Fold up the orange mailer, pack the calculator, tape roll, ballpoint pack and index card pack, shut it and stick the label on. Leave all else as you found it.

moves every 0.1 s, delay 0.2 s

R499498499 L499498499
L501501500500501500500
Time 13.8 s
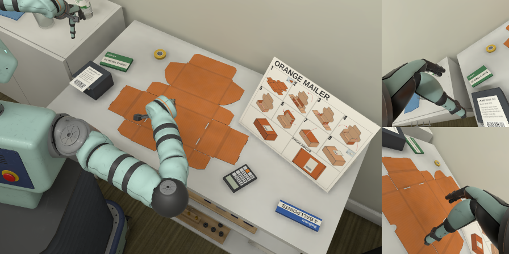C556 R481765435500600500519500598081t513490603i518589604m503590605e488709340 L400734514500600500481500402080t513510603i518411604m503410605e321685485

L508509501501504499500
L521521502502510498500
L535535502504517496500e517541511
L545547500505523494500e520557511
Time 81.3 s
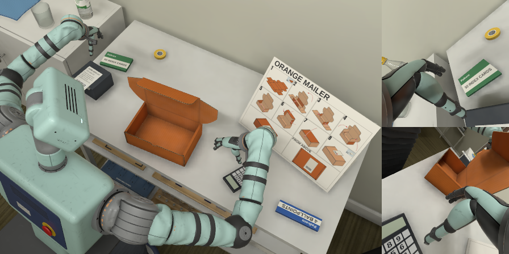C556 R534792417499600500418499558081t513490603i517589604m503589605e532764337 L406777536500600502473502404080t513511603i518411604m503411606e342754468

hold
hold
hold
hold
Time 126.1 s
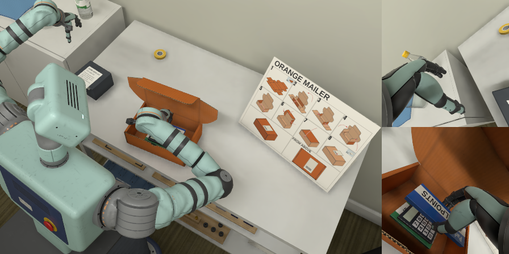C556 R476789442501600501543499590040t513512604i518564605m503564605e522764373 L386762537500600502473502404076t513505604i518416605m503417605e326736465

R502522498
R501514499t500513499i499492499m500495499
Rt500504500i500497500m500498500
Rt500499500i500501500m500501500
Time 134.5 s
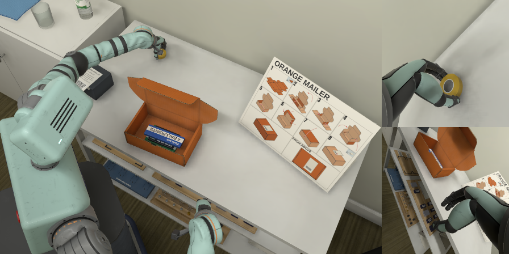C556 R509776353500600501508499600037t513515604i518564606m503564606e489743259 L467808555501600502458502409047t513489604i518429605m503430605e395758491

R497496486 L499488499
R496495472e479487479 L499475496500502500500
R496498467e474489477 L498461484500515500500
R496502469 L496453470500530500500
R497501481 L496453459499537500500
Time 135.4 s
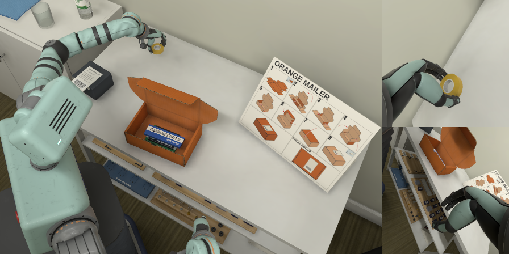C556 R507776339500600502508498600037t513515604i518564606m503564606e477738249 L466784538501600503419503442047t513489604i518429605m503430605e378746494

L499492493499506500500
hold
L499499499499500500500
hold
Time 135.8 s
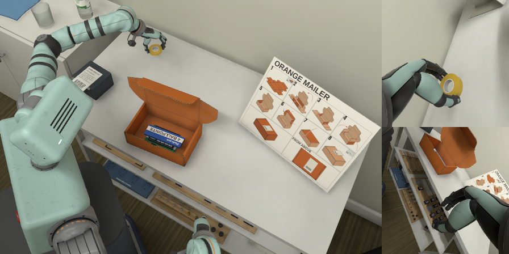C556 R507776339500600501508499600037t513515604i518564606m503564606e477737249 L465776529502600501406502465047t514489604i518429605m503430605e374741495

hold
hold
R498499498 L498499500
hold
hold
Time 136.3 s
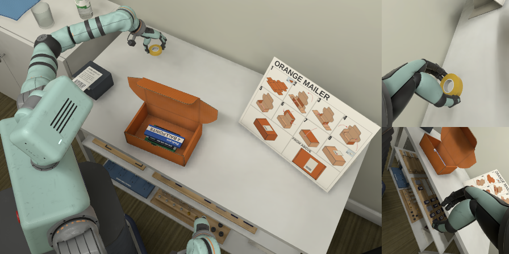C556 R507776339500600501508499600037t513515604i518564606m503564606e477737248 L465776529502600501406502465047t514489604i518429605m503430605e374741495

hold
B500499502
B498497511
B496493524
B495489536
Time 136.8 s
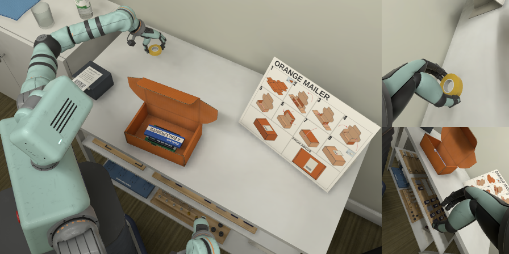C556 R507776339500600501508499600037t513515604i518564606m503564606e478737249 L464776529502600500406502465047t514489604i518429605m503430605e372741494

B494486547
B493484556
B492481564
L500498499t500483498 B491479570
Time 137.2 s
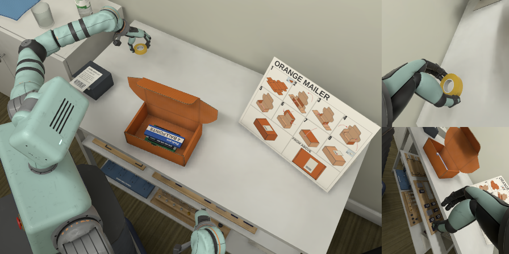C556 R508776346500600501498499600037t513515604i518564606m503564606e488737253 L446776530502600501410502456047t514489604i518429605m503430605e360741487

B491479573
B491478575
B491478574
B491479570
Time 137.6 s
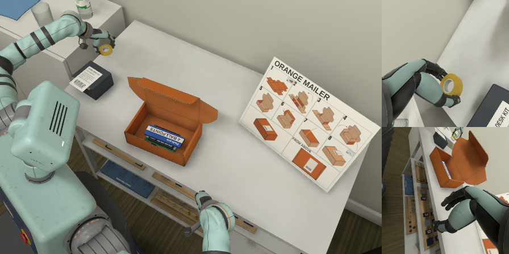C556 R509776360500600501477499597037t513515604i518564606m503564606e509737265 L410776528501600501422502438047t514489604i518429605m503430605e335741467

B492481565
B493483558
B494486548
B495489538
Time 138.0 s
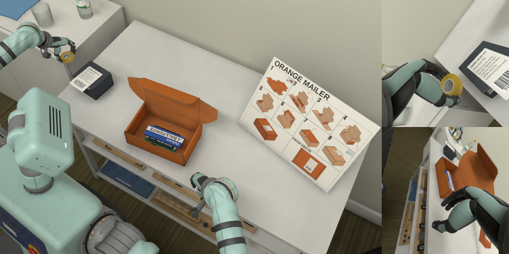C556 R507776377500600501454499589037t513515604i518564606m503564606e530737286 L371776516501600501439502421047t513490605i518429605m503430605e310741436

B496493526
B498496513
hold
hold
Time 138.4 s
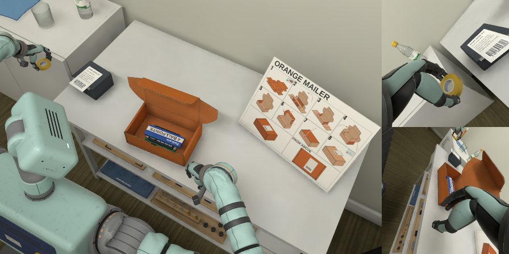C556 R504776383499600501446499584037t513515604i518564606m503564606e536737294 L355776508501600501447502415047t513490605i518429605m503430605e304741425

R500499500
hold
hold
R508485509508488498500 L514491487
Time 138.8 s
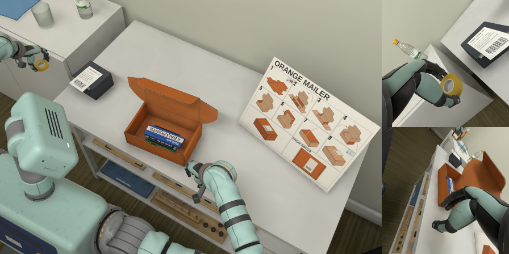C556 R504776384499600501445499584037t513515604i518564606m503564606e536737294 L354776508501600501447502415047t513489605i518429605m503430605e304741425

R519473522515475495500 L530484475500499500500
R529474534520468493500 L541485468
R535480544522464493500e505532549 L548489464500499500500
R537484549523462493500e502531562 L551492462500498500500
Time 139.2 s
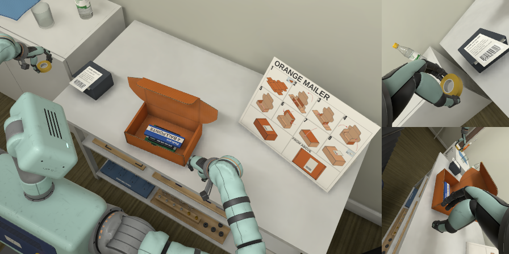C556 R508771389502599512431492572037t513515604i518564606m503564606e537740298 L361773503501600502448502415047t513489605i518429605m503430605e303738425

R536486551524463492500 L551494462
R534487552525463492500 L552496463499499499500e522512520
R532489553524463491500 L552497463499499499500e530517524
R523492550521467492500 L553498465500499499500
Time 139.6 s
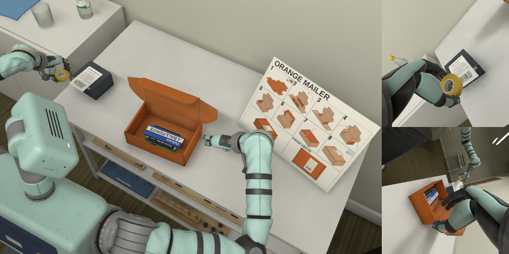C556 R524763411494589545403484518037t513515604i518564606m503564606e538751323 L383770487500600502450502413047t513490605i518429605m503430605e306736429

R513495543518473493500 L554499466500499499500
R505497524511485495500 L554501466499499499500
R500498506 L554502467500499499500
R500498498 L555502467500498499500
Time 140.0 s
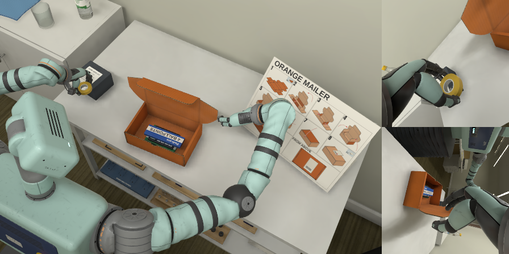C556 R534760434473572564407496464037t513515604i518564606m503564606e532744356 L406770472500600502452502412047t513490605i518429605m503430605e322743440

R501498497500501499500 L555503469e563512514
L556506471500499500500e564512508
L555508473500499500500e564509502
L556509475500499499500
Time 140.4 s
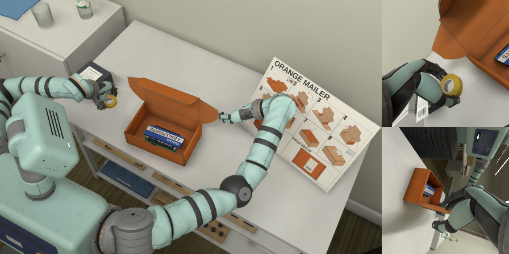C556 R534759436472570565408500461037t513515604i518564606m503564606e531743358 L431772458501600502454502411047t513490605i518429605m503430605e348747449

L556512477500498499500
L556514479
L553518483500499499500
L540525488500499498500
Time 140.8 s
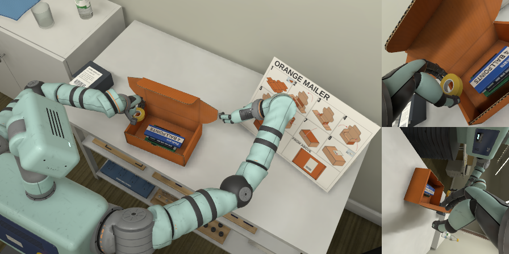C556 R535759436472571565408500461037t513515604i518564606m503564606e531743358 L459778446500600502457502410047t513490605i518429605m503430605e383750446

L525531494
L511531498
L502527500
L498520501
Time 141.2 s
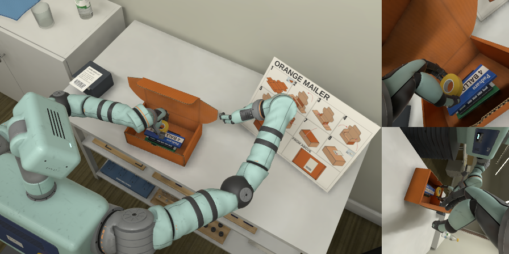C556 R535759436472570565408500461037t513515604i518564606m503564606e531743358 L475789442500600502458502409047t513490605i518429605m503430605e393754440

L498513500t500487498i500508500m500505499
L498505500t500496500i500503500m500502500
Lt500501500i500499500m500499500
Lt500501500i500499500
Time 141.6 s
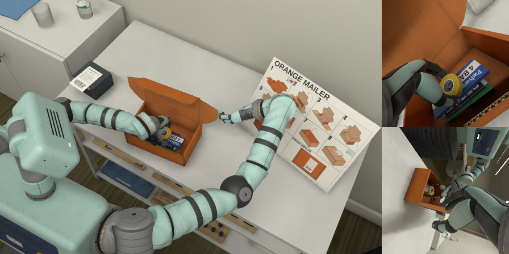C556 R535759436472571565408500461037t513515604i518564606m503564606e531743358 L476798442501600502458502410047t513490605i518429605m503430605e393759438

Lt500501500i500498500m500498500
Lt500502500i500497500m500497500
Lt500507500i500494500m500494500
Lt500509500i500493500m500493500
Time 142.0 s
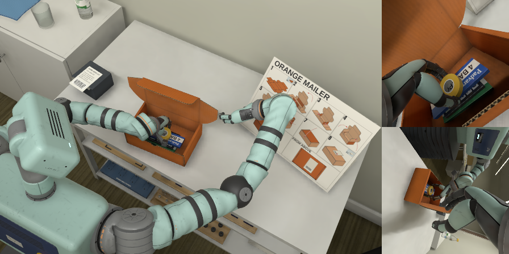C556 R535759436472570565408500461037t513515604i518564606m503564606e531743358 L476799442501600502458502409051t513492605i518427605m503429605e392759438

Lt500507500i500496500
Li500499500
hold
hold
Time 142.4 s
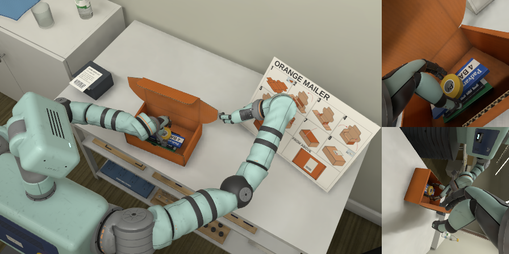C556 R535759436472570565408500461037t513515604i518564606m503564606e531743358 L476799442501600502458502409066t513500605i518421605m503421605e392759438

hold
hold
R496498500 L498498500
L497498500
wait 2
L498479497
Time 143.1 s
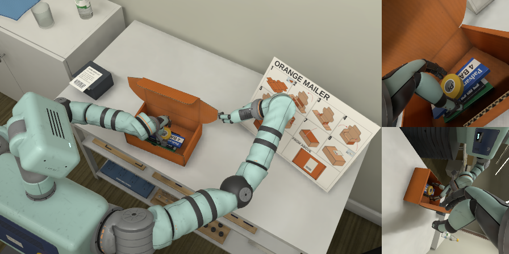C556 R534759436472570565408500461037t513515604i518564606m503564606e531743358 L475799442501600502458502409066t513500605i518421605m503421605e392759438

L496459496501502500500t500498500i500502500m500503500
R498497499 L485454497506513500500t500492500i500508500m500508500
L473456498512526500500t500489500i500512500m500512500e467480523
L466458497515534500500t499489500i500512500m500512500e454478524
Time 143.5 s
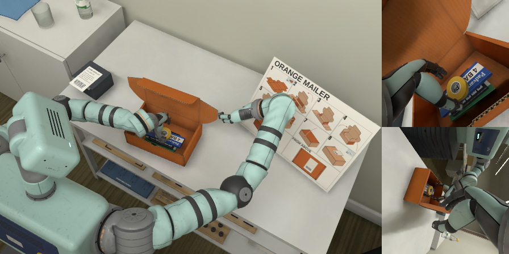C556 R534759436472570565408500461037t513515604i518564606m503564606e531743358 L475790441501600502456503410066t513500605i518422605m503422605e392757439

L464459497516538500500t499490500i500505500m500505500
L463460500517539500500t500497500i500504500m500504500
L462462503517539500500t500497500
L462465510517539500500t500500499
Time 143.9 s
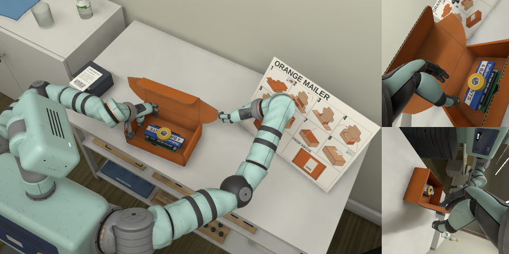C556 R534759436472570565408500461037t513515604i518564606m503564606e531743358 L462772441508597522421519442042t513489605i518434605m503434605e373748449

L462469517517539500500t500493499i500506499m500503499
L465477524515537500500t500499500i500502500m500501500
L469483530514534499500t501493499i500505499m500503499
L474489534514532498500t500502500i500498500m500499500e466489487
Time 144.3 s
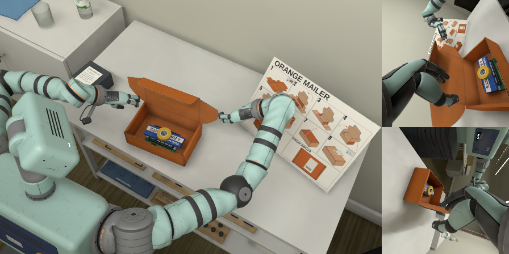C556 R534759436472570565408500461037t513515604i518564606m503564606e531743358 L445756447528588537404526510034t513484604i518438605m503437605e337733449

L479495538514531498500e486512492
L482500541514531499500e502526498
L484506545515534499500
L488511546516537499500
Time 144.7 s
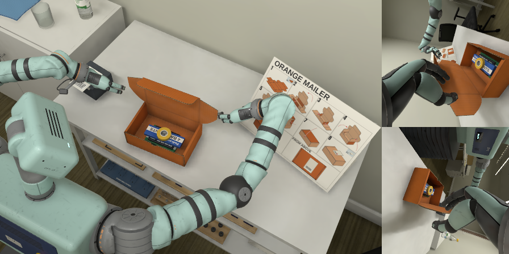C556 R534759436472570565408500461037t513515604i518564606m503564606e531743358 L436752460546581537418521554033t513483604i518438605m503437605e327733445

L497514541515535499500
L503514531513528499500
L503508515508515500500
L501501503503504500500
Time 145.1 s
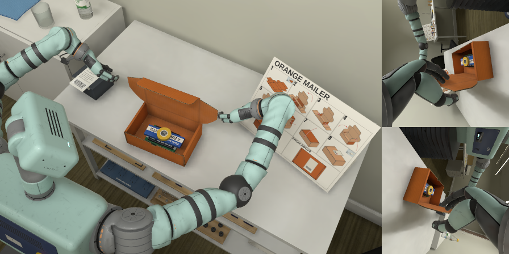C556 R534759436472571565408500461037t513515604i518564606m503564606e531743358 L432758481566572523463504593036t513485604i518437605m503436605e344742449

hold
hold
R490504504500498500500t500504500i500495500m500496500 L509504496500502501500t500497500i500503500m500503500
R481509509500497500500i500496499m500498499 L519509492500503501500t500496500i500504500m500504500
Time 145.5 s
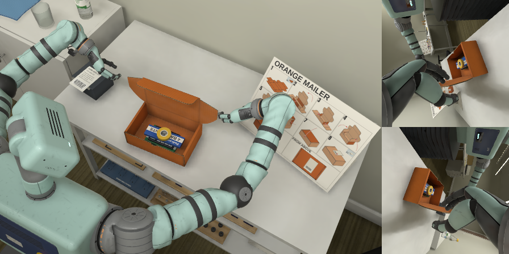C556 R534759436472570565408500461037t513515604i518564606m503564606e531743358 L433759483568570521471500596036t513485604i518437605m503436605e345742450

R479510510500497500500t501513498i500490498m500495499 L522511490500503500500t500499500i500500501m500499500
R478509510500496500500t500502500i500497500m500499500 L522510489500504500500t501493499i500503500m500501500
R477509509500496500500t501509498i500493499m500496499 L522509489501504500500t500499500i500501500m500502500
R479509508500497500500t499498501i500501501m500499501 L520508490501503499500t500496500i500504499m500502500
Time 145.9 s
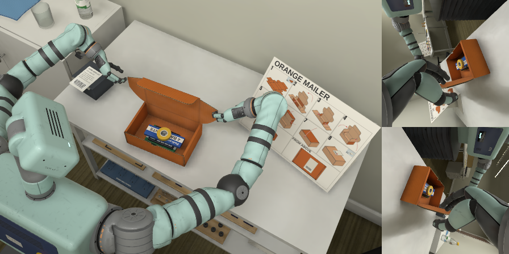C556 R528763439470571564409500458028t513519604i518559605m503561605e529746361 L440763480568571518474500597031t513483604i518439605m503439605e351744450

R487505505501499500500t500502500i500496500m500496500 L512504493t501490498i500508498m501504499
R495500501501501500500t499501501i500497501m500496501 L503500496500499500500t500498500i500504500m500503500
R498498498500503500500i500495500m500495500 L499499498500497500500t500498501i500503501m500504501
R498498497500503500500t500503500i500495500m500495500 L498498498500496500500t499501501i500501501m500503501
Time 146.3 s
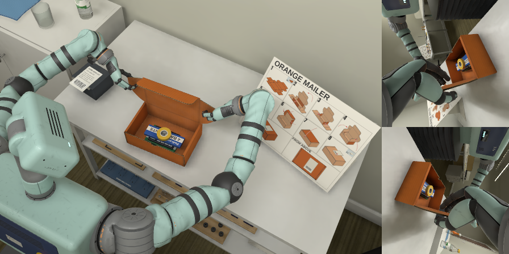C556 R520767443467571563411500454021t513523604i518556605m503559605e526749364 L448767477569570515479500598024t513478604i518443605m503440605e358746450

R498498498500503500500t500504500i500494500m500494500 L499498498500497500500t499499501i500504501m500504501
R499498499500503500500t500504500i500495500m500495500 L499498498500497500500t500497500i500505500m500505500
R499498499500503500500t500499500i500494500m500500499 L499499498500497500500t500501500i500505500m500505500
R498499498500504500500i500494500m500500499 L499499498500496500500i500507500m500506500
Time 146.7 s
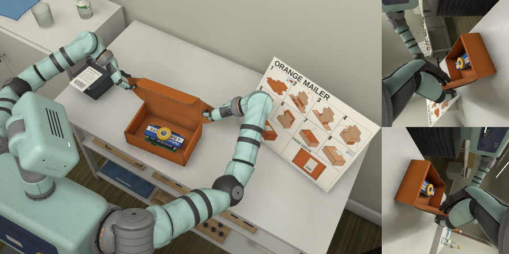C556 R519767443470571564409500458013t513526604i518550606m503553606e527751362 L448767476568571518474500597018t513476604i518446605m503444605e356747450

R495499495501509500500t501510497i499494497m500494497 L500499494500491499500i500506500m500506500e489501499
R491499492502515500500t502520493i499489494m501491497 L500499489501485498500i500506500m500501500
R488499490502520500500t503527489i499487492m501490496 L499499485502480498500t501493499i500505498m500503498
R487499490503523501500i499487493m501490496 L500499484502477498500t502481495i499509495m500505497
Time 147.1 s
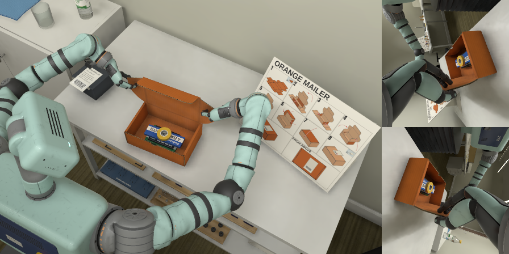C556 R519767442476570567406500466010t513525604i518543606m503552605e527754358 L448767475567570524466500594014t512478604i518453606m503449606e352747450

R487498491503524501500t503520491i499487493 L501499483501477498500t502478493i499510494m500507497
R486498492503523501500t504520491 L502499483501477497500t501484495i499506497
R484499495502523500500t504521491i499486493 L506499485501477498500t501488496i499508496m501507497
R483499499502524500500t503521491e490517492 L510499487501477499500e510506501
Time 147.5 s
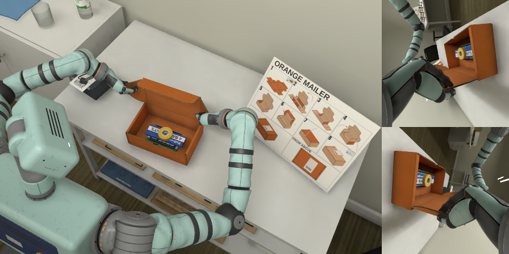C556 R514767439500568573400501499000t512532603i517542604m504548604e528765345 L448767470556568547437499578003t513471603i517459603m503451605e342748447

R483499502502523500500t502519492i498488494m499495498e488516498 L512499488502476499500t502486495i500510495e520515500
R483499503501523499500t502521491i498486493e489513503 L512499489502475499500t502483493i500511494
R482500503501524499500e487513508 L513499489501475499500t503480492i501512494
R483500503501523499500i498485492e485513512 L513499490501476499500
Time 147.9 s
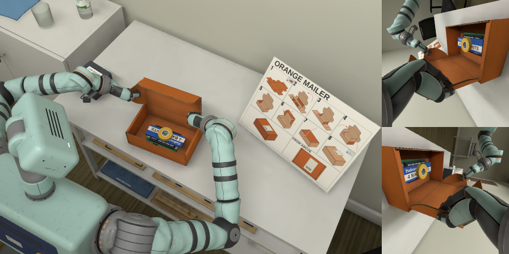C556 R508767438526566571406500534000t513532603i519542604m504545603e524773339 L451767464538566565414499551000t512471603i516460603m504455603e344750447

R485499503501521499500e483512515 L512499491502478500500t503479491i499514493m500504499
R487498502501518499500 L510498492502482500500i499516492
R491498500501511500500 L505498495501489500500i499517492m500505499
Lt502479491
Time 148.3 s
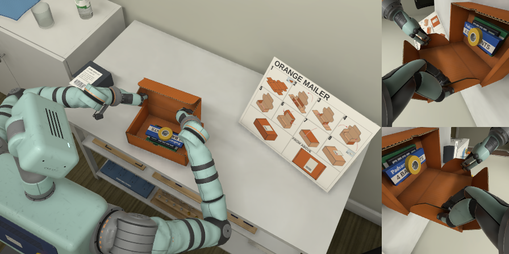C556 R502767439551564557425500566000t513533603i517543605m503545603e517779345 L457767460512565575401500515000t513469603i517460604m504456603e362758446

R498499499499500499500
Lt502481492i498514492m500502499
Lt501485495i499511494m499500500
R499500499500500499500t501516493i499486493m501499500 L499500498501500500500
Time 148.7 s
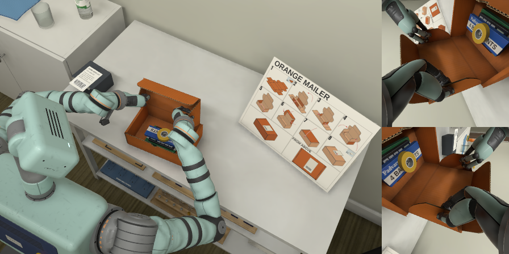C556 R501767439554564554430499571000t513533603i517543605m503545603e516780346 L457767459507564576400501509000t513470603i517461604m504457604e363759445

R497504494504500496500t500512495i499488494m501500500 L498504493505500500500
R495509488508500492500t500514494i499487494 L496509487511499500500t502483494i499512494
R494513484511500489500t501516493i499486493m500498500 L495513484516499499500t502480492i499514493m501502499
R493517484513499487500t501519491i498485492m500498499 L494516483518500498500t503479491i499515492m501505497
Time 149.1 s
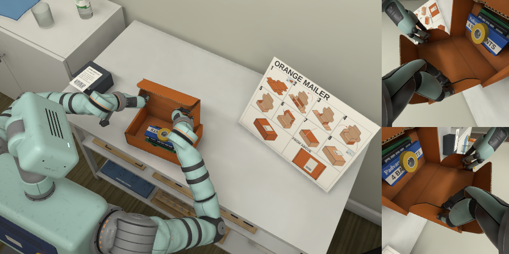C556 R500768438556561556430499571000t513533603i517543605m504545603e515781344 L457768458507562578400500509000t512471604i516461604m503457604e363760445

R493519485514499485500t501520491i498484491m500497499 L493518484520500498500t502478490i498516491m501505497
R494520485514499485500m500498499 L493520485520501499500
R496521486513497486500 L493521487519503499500t502477490
R497522487512494488500 L491521489518506498500m500502499e484502498
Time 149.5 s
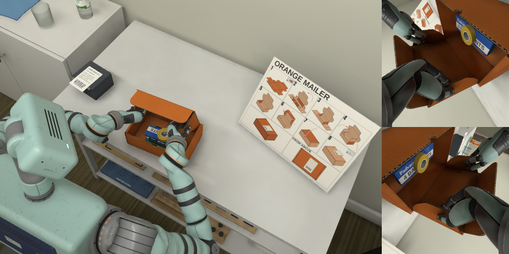C556 R498773432565538566429499571000t513532603i518542604m504544603e509789328 L454773452508539592400501508000t513470604i518461604m504459603e361769440

R499521489511492490500 L490520492515508498500
R501517490509491491500 L491517495512509499500
R501510494505494494500 L494510497507506499500
L497503499503502500500
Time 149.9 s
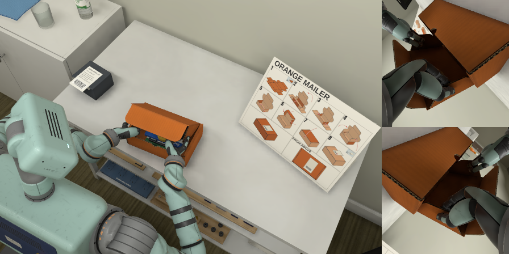C556 R497782426563511577423499563000t513532603i518542604m504543603e506791308 L451783447518511598402501519000t513470604i517460604m504459603e352770438

R500501499
hold
Rt501521490m500500501
L500498500t501483493i499513493m500499500
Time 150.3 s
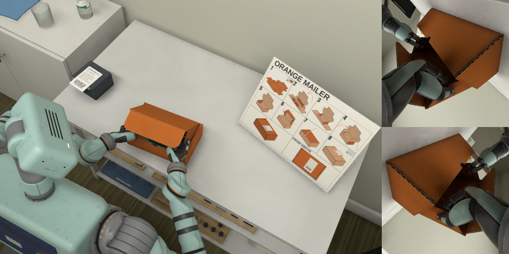C556 R497784425560507579420500560000t513532603i518542604m504543603e506791306 L450784446522506597403500522000t513470604i517460604m504459603e351770438

Rt500513495i499490495m499500500 Lt500484494i499512494m500499501
Rt500502499i500498499m500499499 Lt500483493i499513493
Rt500499500i500501500m500500499
Rt500499500i499502500m500501500 Lt500485494
Rt500499500i500502500m500503500 Lt501482493i499514493m500502499
Rt501499500i500503500m500504500 Lt501480491i499516491m500503498
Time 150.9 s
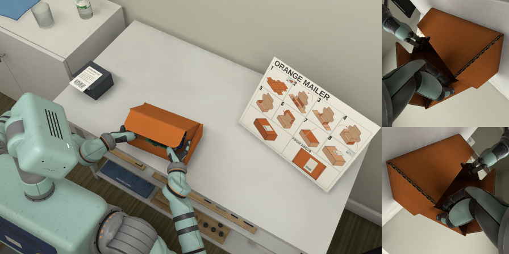C556 R497784425560507579420500561001t513530604i519543605m504544603e506791306 L450784447522506597402500522000t513470604i517460604m504458604e351770438

Rt501493500i500510501m500509501 Lt502477490i499517490
Rt501490500i500512501m500510502 Li498517490
R499498499t500490500m500509502
Rt500495500i499506500
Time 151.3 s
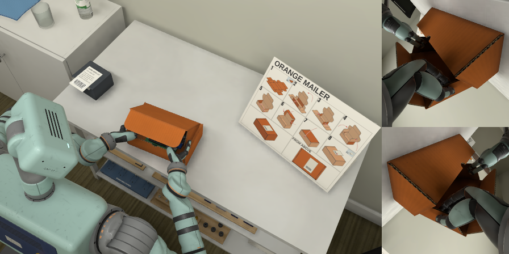C556 R497784425560507579420500561008t513527604i518547605m503548603e506791306 L450784447522506597402500522000t513470604i517460604m504459603e351770438

Rt500500501
Rm500502500
R499499496t500498500i500505500m500505500
R496498488501500500500m500505500
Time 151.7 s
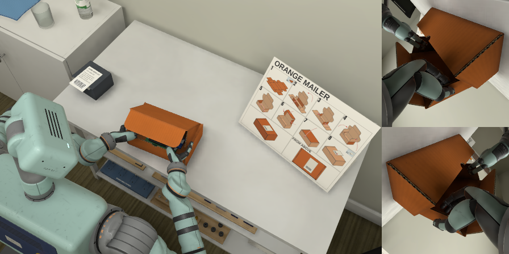C556 R497784425560507579420500561026t513519604i518557605m503557605e506791306 L450784447522506597402500522000t513470604i518461604m504459603e351770438

R494497480
R492497475501501499500
R496498473501502499500
R507499472500503500500
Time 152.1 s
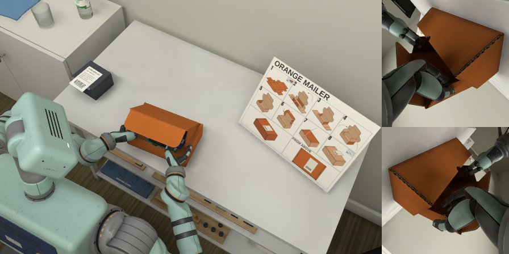C556 R495784419561506579421500561032t513517604i518562605m503562605e503791299 L450784447522506597402500522000t513470604i518461604m504459603e351770438

R522499477497504502500
R537499491491504508500
R544496506484503514500
R539488517479501518500
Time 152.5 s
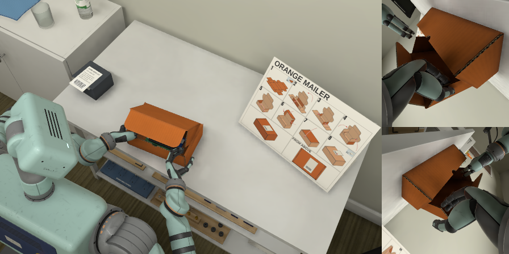C556 R499784409564508577423500564033t513517604i518562605m503562605e503787290 L450784447522506597403500522000t513470604i518461604m504459603e351770439

R529480522476499520500
R522475524474497521500
R515469525473495521500t500495500i500505500m500505500e539418549
R503461525474493520500t500489500i500510500m500511500e521439553
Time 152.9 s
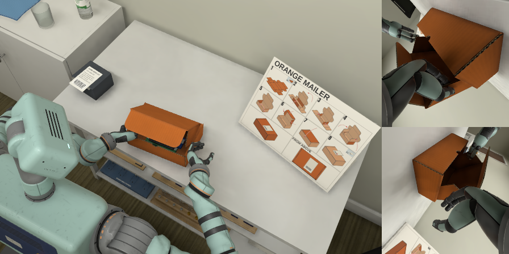C556 R515781415558545568424500565033t513517604i518562605m503562605e530763301 L450784447522506597402500522000t513470604i518461604m504459603e351770438

R489457526476491518500m500510500
R478459527477489517500
R469469528479489514500
R461489528483490511500
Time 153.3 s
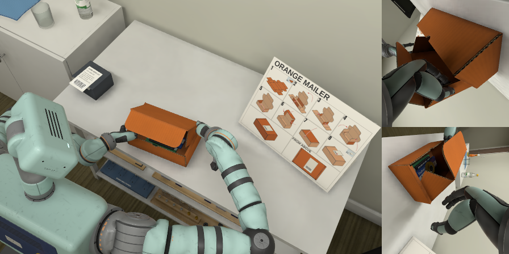C556 R516765427531585544417501556051t513508604i518571605m503571605e541734330 L450784447522506597402500522000t513470604i518461604m504459603e351770438

R457505527487492508500
R458511524489494506500 Lm500501500
R463511516491496505500
R473510503494498503500
